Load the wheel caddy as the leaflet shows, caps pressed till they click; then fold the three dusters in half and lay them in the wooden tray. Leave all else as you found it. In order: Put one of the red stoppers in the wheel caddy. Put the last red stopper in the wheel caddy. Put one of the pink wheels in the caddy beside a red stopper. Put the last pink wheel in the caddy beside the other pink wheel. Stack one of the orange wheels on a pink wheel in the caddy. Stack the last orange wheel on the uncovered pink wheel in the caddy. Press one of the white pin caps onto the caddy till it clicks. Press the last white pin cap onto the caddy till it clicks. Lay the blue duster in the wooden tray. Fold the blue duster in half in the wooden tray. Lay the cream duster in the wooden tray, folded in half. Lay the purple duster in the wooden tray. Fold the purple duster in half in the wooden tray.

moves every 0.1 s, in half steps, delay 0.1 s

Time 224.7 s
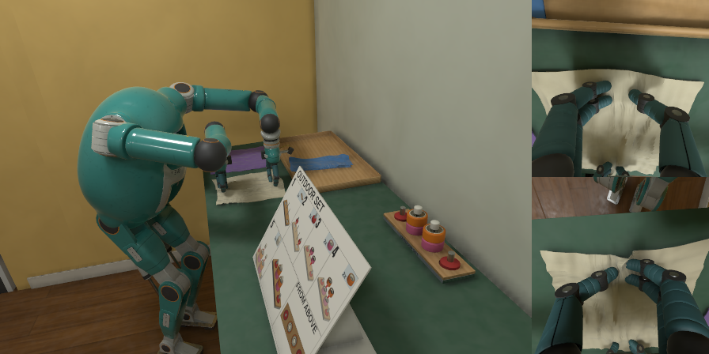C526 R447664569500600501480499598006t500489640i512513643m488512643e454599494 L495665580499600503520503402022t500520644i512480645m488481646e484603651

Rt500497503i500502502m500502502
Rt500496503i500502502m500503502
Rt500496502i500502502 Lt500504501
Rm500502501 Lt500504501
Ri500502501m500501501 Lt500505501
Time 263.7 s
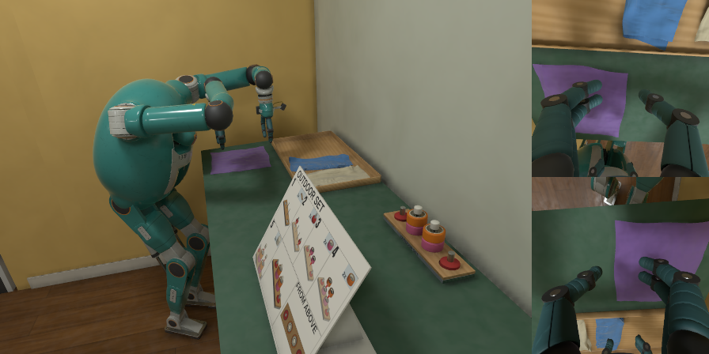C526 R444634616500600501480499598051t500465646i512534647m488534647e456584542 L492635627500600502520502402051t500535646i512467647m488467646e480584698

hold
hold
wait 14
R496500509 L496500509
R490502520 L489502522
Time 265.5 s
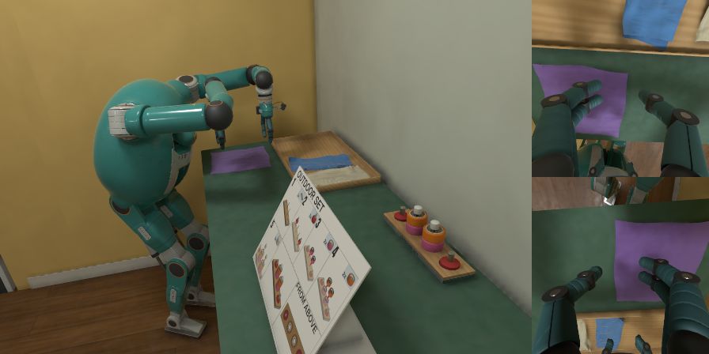C526 R444634616500600501480499598051t500465646i512534647m488534647e456584542 L492635626500600502520502402051t500535646i512467647m488467646e480584698

R485504536 L485504536
R481506545 L481506545
R478510547 L480510547
R479514545 L481512545
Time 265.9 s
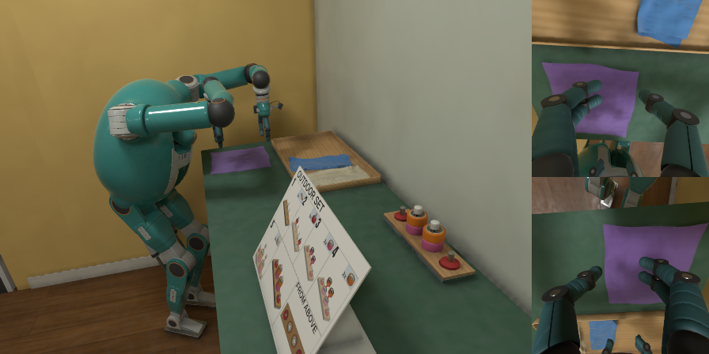C526 R440635624500600501480499598051t500465646i512534647m488534647e457584549 L489636635500600502520502402051t500535646i512467647m488467646e477583705

R481516541 L481516541
R484516540 L482516537
R485518536 L485518534
R485520532 L488520530
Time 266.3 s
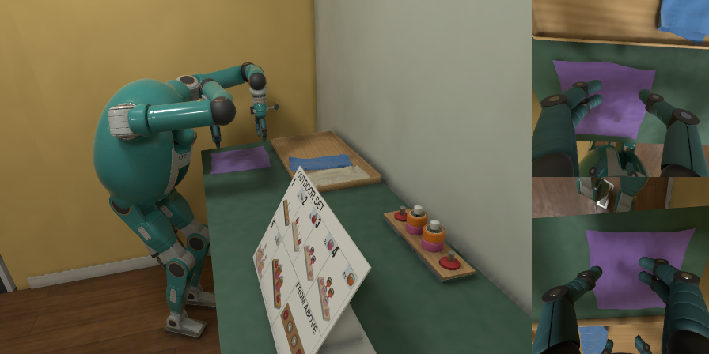C526 R436638633500600501480499598051t500465646i512534647m488534647e457586559 L485639643500600502520502402051t500535646i512467647m488467646e472583714

R488524530 L489526526
R488530528 L489530522
R489536524 L492536521
R489540522 L492540519
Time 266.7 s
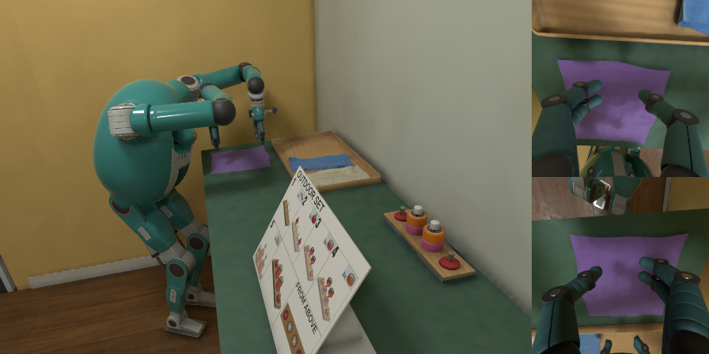C526 R434644639500600501480499598051t500465646i512534647m488534647e456588567 L482645649500600502520502402051t500535646i512467647m488467646e467584720

R492540519500500502500 L492540517
R493536515 L494536511
R496526509 L496528507
R497518505 L497520504
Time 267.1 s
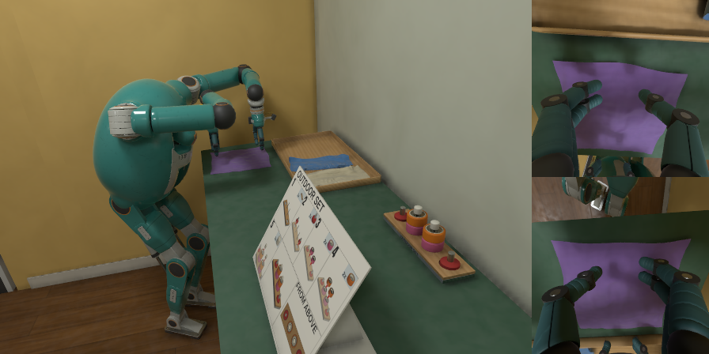C526 R432652643499600501480499598051t500465646i512534647m488534647e455593571 L481653652500600502520502402051t500535646i512467647m488467646e465586722

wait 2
R500500500
hold
L502502500
R500504500 L502504500
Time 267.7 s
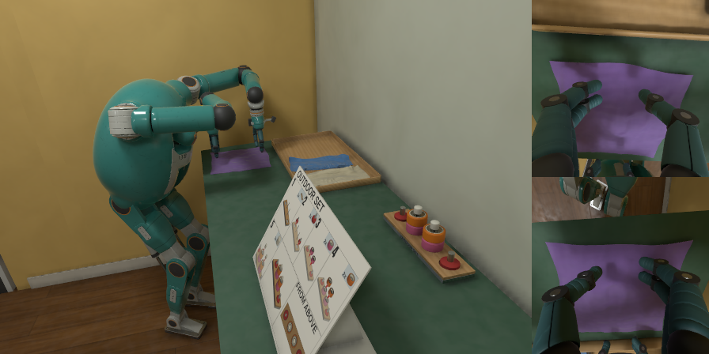C526 R432654643500600501480499598051t500465646i512534647m488534647e455594572 L480655652500600502520502402051t500535646i512467647m488467646e465587723

R502508500 L500508498
R502512500 L500512498
R500514500 L500516498
R500516500 L500516500
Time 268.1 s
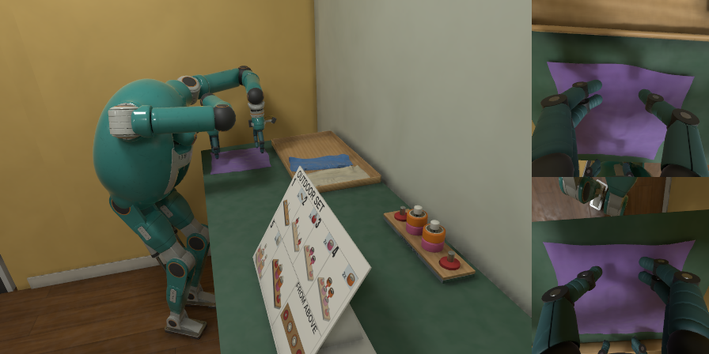C526 R432656643499600501480499598051t500465646i512534647m488534647e455595572 L481657652500600502520502402051t500535646i512467647m488467646e465588723

R502516500 L500516500
R502516500 L502516500
R500518500 L502518500
R500518500 L500518500e503502496
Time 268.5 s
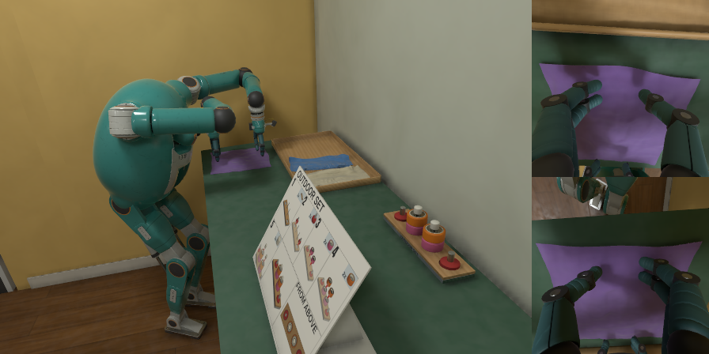C526 R432659643500600501480499598051t500465646i512534647m488534647e454597572 L481660652500600502520502402051t500535646i512467647m488467646e465590722

R500516502 L500516498
R500514502 L500514498
R498512500 L500512500
R498510500 L500510500
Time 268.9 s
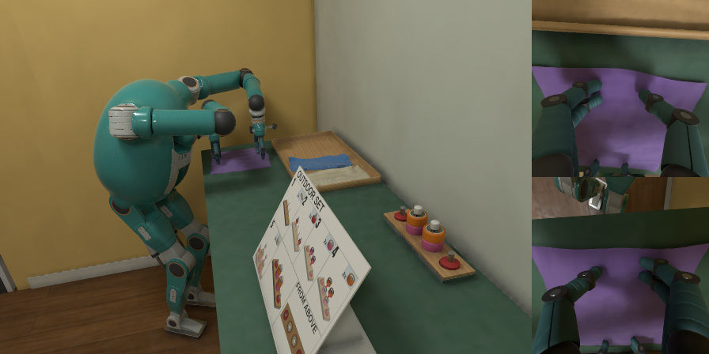C526 R432663643500600501480499598051t500465646i512534647m488534647e454599572 L481664652500600502520502402051t500535646i512467647m488467646e466591722

R500506500 L500506500
Lt500501500
hold
Rt500499500
hold
Rm500501500 Li500499500
Ri500501500 Lm500499500
Rt500504500i500496500m500496500 Lt500497500i500504500m500504500
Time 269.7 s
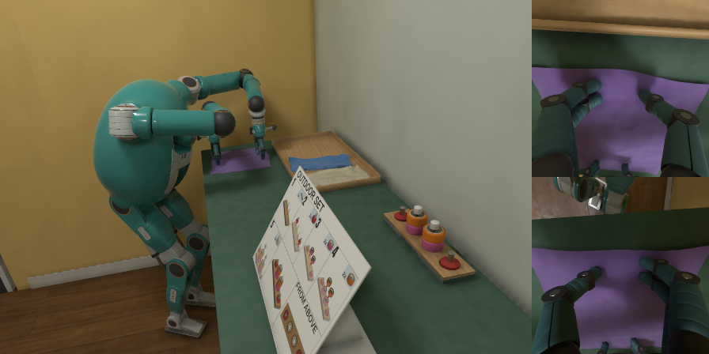C526 R432664643500600501480499598051t500465646i512534646m488534647e454600572 L481665652500600502520502402051t500534645i512466646m488466646e466592722

Rt500512500i500488500m500488500 Lt500489500i500512500m500512500
R500504500 Lt500488500
Rt500503500i500498500m500498500 Li500508500m500510500
R500504500t500510497i500493498m500493498 Lt500494499i500506499m500504499
Rt500517495i500488497m500489497 Lt500487496i500511497m500508497
